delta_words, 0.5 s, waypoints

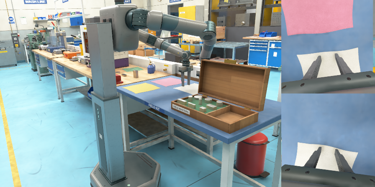R 479 549 1793, 0 100 0, -84 0 -54, 54. L 370 547 1975, 0 100 0, 85 0 53, 56. Base. Camera 566, -2 30 96, 100 5 0

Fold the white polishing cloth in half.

R left 1 up 1 away 3 tipaway 0 L left 1 away 2 tipaway 0 B500500500
